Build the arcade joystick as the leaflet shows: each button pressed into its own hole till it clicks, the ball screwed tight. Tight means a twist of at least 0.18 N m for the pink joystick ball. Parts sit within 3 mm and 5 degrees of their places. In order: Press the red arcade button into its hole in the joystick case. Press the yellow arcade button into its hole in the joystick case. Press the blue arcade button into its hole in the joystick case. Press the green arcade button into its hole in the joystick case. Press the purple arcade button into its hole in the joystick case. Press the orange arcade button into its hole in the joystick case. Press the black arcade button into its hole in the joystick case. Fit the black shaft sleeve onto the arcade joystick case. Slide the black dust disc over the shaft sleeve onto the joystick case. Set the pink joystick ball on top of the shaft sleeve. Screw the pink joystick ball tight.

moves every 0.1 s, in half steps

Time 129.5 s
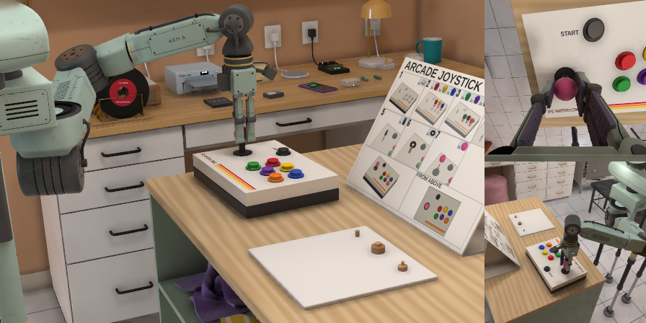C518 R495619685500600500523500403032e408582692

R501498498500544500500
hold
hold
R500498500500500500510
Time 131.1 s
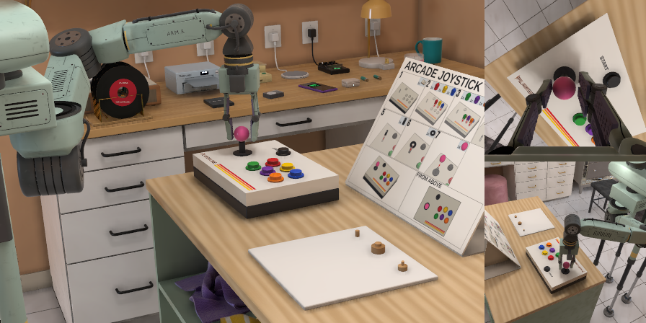C518 R495619685500600500600500497042e406572688

R500500500500388500500
R500500500500388500500e500500500
R500500500500388500500
R500500500500388500500e501508503
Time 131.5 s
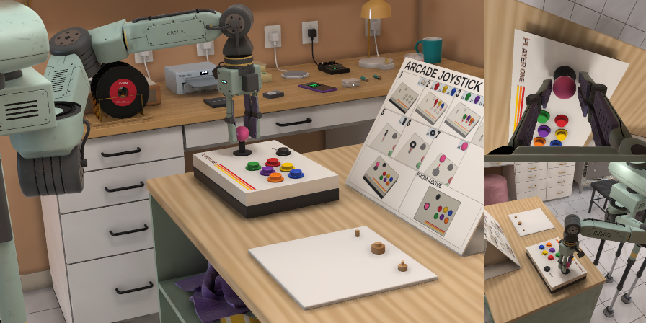C518 R495619685500600500571500570042e406572688

R500498500500386500500
R500500500500386500500e501506503
R500500500500386500500
R500502500500388500500e502508504
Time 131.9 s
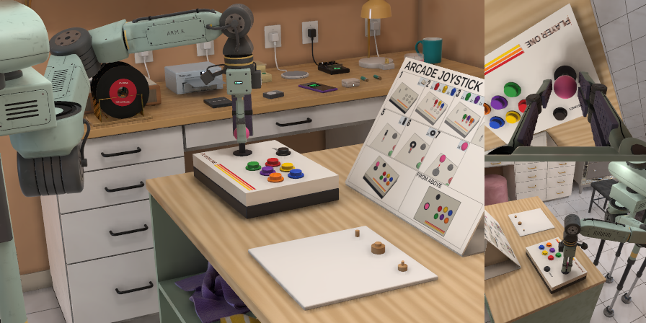C518 R495619685500600500496500600042e406572688

R500500500500390500500
R500500500498390499500e500500500
R500500500500390500500e498498499
R500500500500388500500e501506503
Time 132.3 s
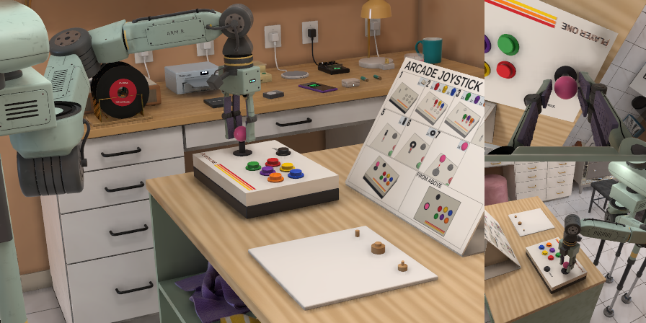C518 R495619685500600500433500574042e406572688

R500500500500386500500e502502501
R500500500500388500500
R500500500500386500500e498498499
R500500500500388500500e499502502
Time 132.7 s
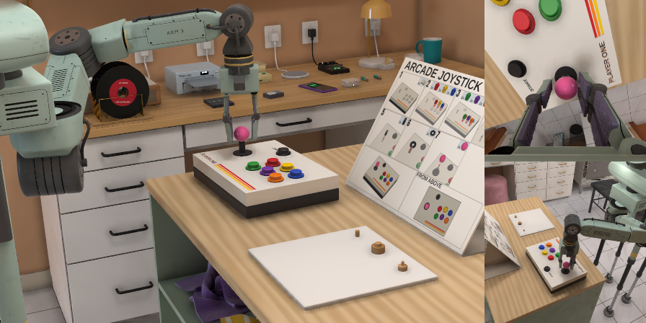C518 R495619685500600500400500492042e406571688

R500500500500390500500e498508503
R500500500500386500500
R500500500500388500500
R499500502500396500500e498496499
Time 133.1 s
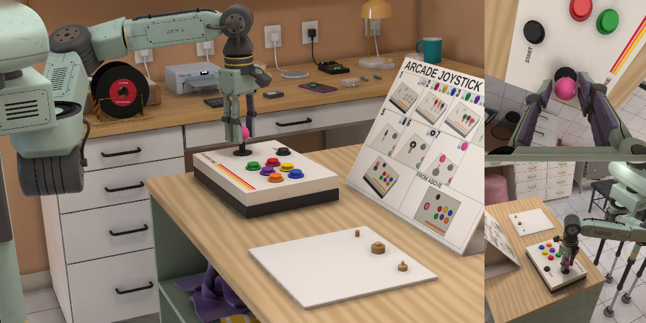C518 R495619685500600500438500422042e406570687

R500500500500436500500
R500500500500474500500
hold
R500500500500500500460
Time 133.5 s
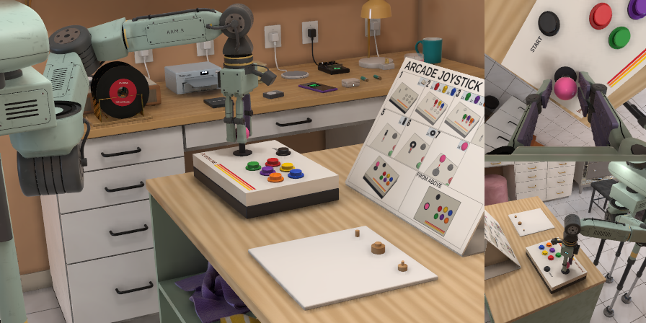C518 R495619685500600500455500411042e406571688

R500500500500502500460
R500500500500500500460
hold
hold
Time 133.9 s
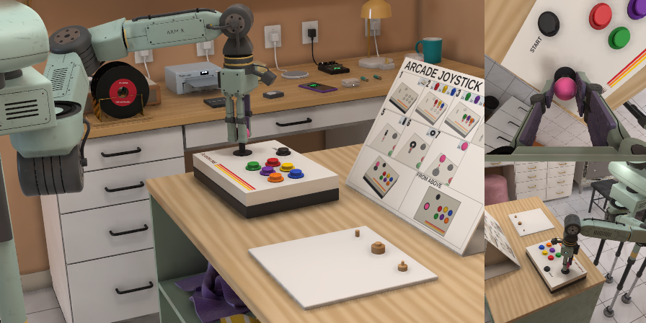C518 R495619685500600500455500411032e406571688

hold
hold
hold
R500500500500508500500
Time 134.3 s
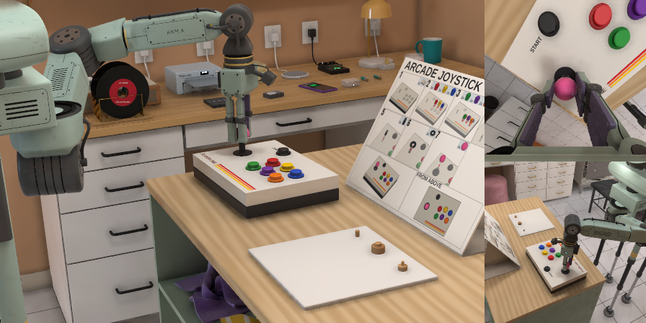C518 R495619685500600500455500411032e406571688

R500500500500546500500
R500500500500588500500
R500500500500608500500e506536513
R502500501500610500500
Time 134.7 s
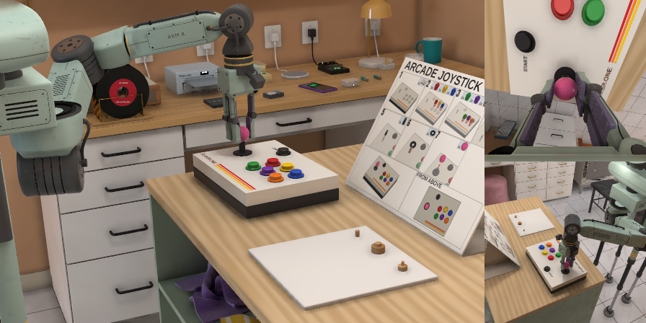C518 R495619685500600500411500455032e407576690

R501500503500610500500e507532511
R501500503498610499500e505522508
R501500503500612500500e500500500
R503500502500610500500e502504501
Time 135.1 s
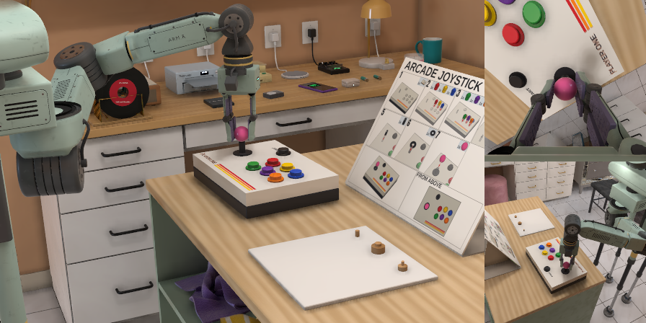C518 R495619685500600500405500532032e408580691

R503500502501612498500e500500500
R503500502501614498500e500498500
R503500502500614500500e503506502
R503500502500612500500e501496498
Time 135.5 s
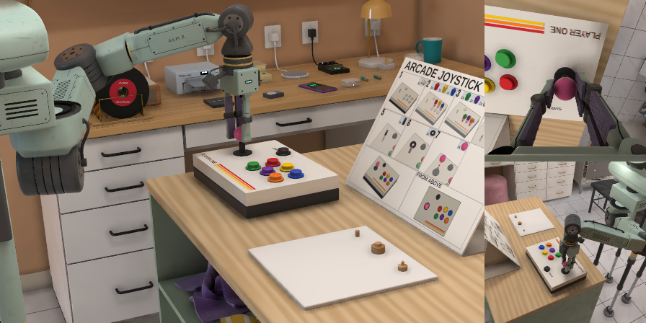C518 R495619685499600500459500591032e408581692

R503500502498612499500e501498498
R504500500499612497500e498496499
R504500500499614497500e500498500
R504500500498614499500e503506502
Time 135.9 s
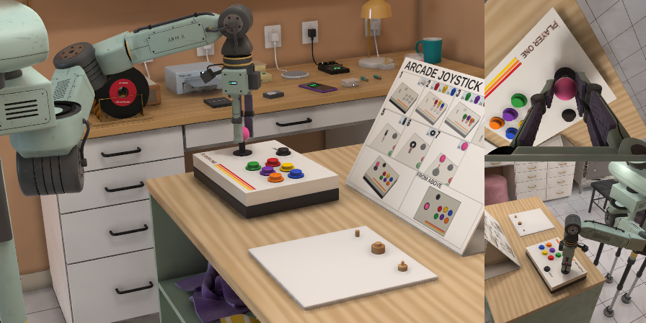C518 R495619685500600500528500596032e408580691

R504500500498614499500e501496498
R506500499498610499500e503498499
R506498499500612500500e503506502
R504498498500612500500e503498499
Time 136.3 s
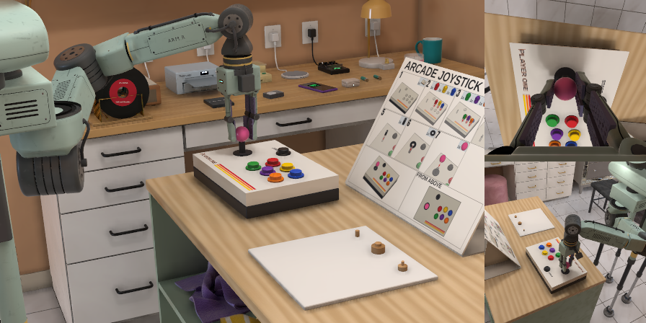C518 R495619686500600500589500546032e408581692

R504498498500612500500e503500499
R504498498500610500500e499492497
R504498498500612500500e503496499
R504498498500614500500e504502500
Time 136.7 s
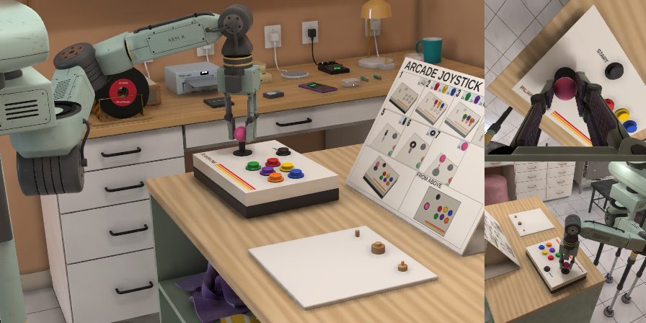C518 R495619686500600500590500457032e408581692

R502498497500612500500e501496498
R502498497500612500500e503500499
R501498498500612500500
R501498498500606500500e512526507
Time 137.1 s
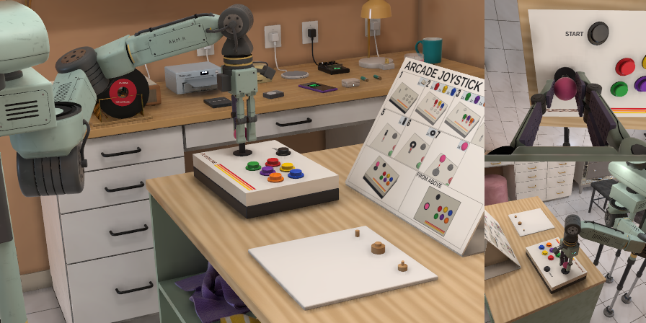C518 R495619685500600500531500405032e408583692

R501498498500566500500
R501498498500526500500
hold
hold
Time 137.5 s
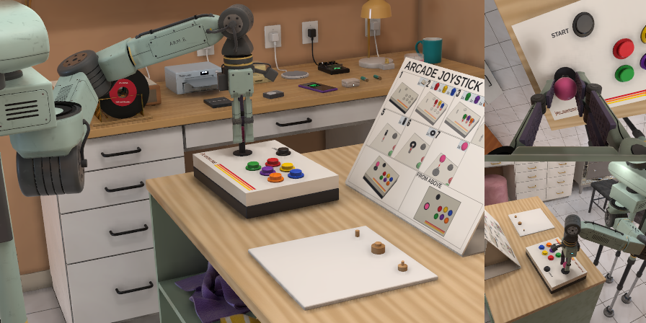C518 R495619685500600500511500401032e409585693

R500498500500500500510
hold
hold
hold
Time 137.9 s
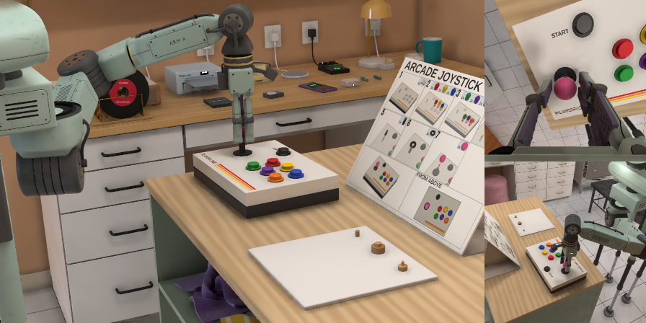C518 R495619685500600500511500401042e409585693

R500500500500492500500
R500500500500454500500e498484496
R500500500500414500500
R500500500500392500500e492468490
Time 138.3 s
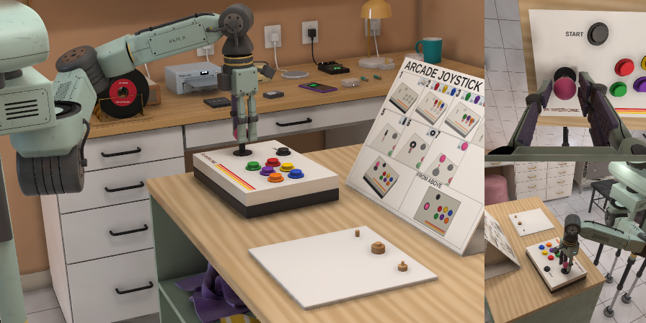C518 R495619685500600500550500413042e409582692

R500500500500388500500
R500500500499386502500e491464487
R500500500500388500500
R500500500500386500500e490464486
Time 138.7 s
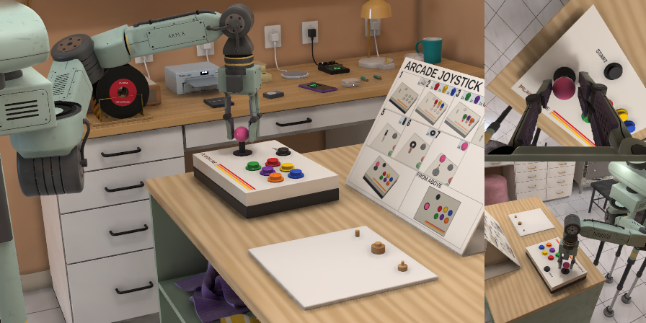C518 R495619685500600500597500477042e407576690

R498500499500388500500
R500500500500388500500e496488495
R500500500500388500500
R500500500500390500500e501506503
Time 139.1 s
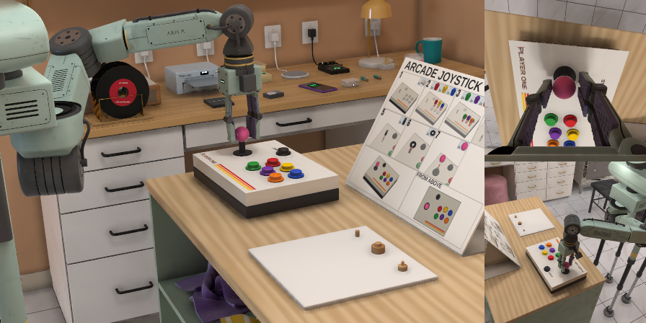C518 R495619685500600500583500556042e406572688

R500498500500390500500
R500500500498390499500e499506502
R500500500500386500500
R500500500500388500500e501508503
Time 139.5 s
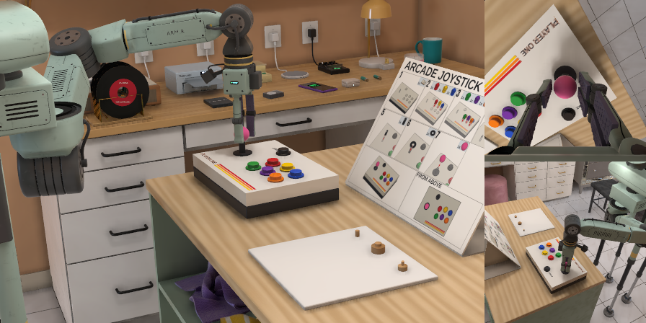C518 R495619685500600500518500598042e406572688

R500500500500390500500
R500502500500386500500e499502502
R500500500500390500500e500498500
R500500500500390500500e501504503
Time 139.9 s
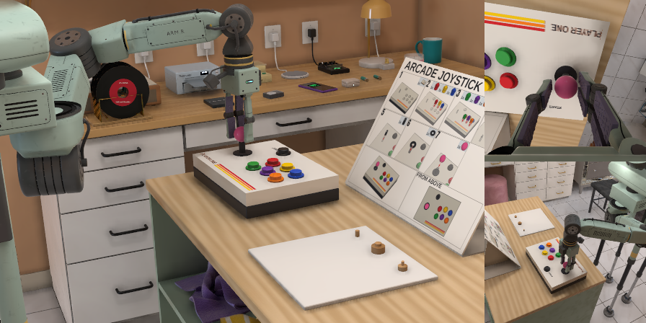C518 R495619685500600500449500586042e406572688

R499500502500388500500e500502500
R500500500500388500500
R500500500500386500500e500500500
R500498500500390500500
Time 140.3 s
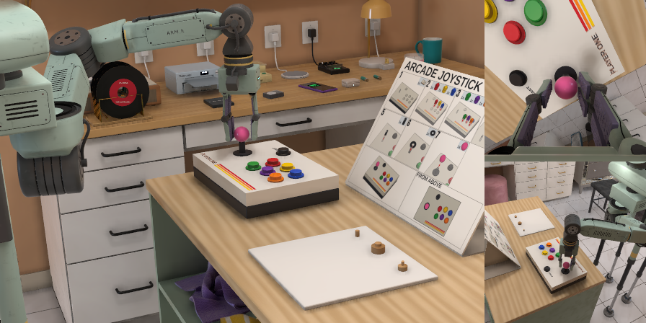C518 R495619685500600500401500512042e406572688

R500500500500390500500e502508504
R500500500500388500500
R500500500498386499500e501506503
R500500500500386500500
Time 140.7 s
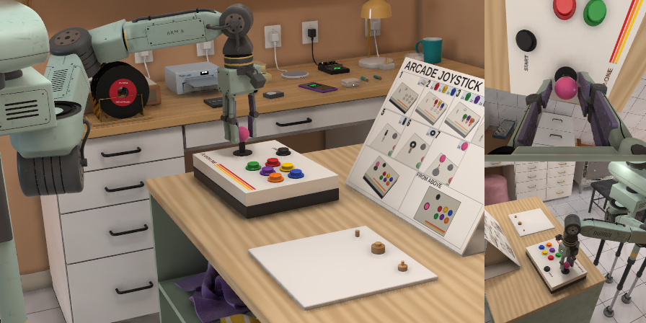C518 R495619685500600500423500436042e406572688

R500500500500396500500
R500500500500434500500
hold
hold
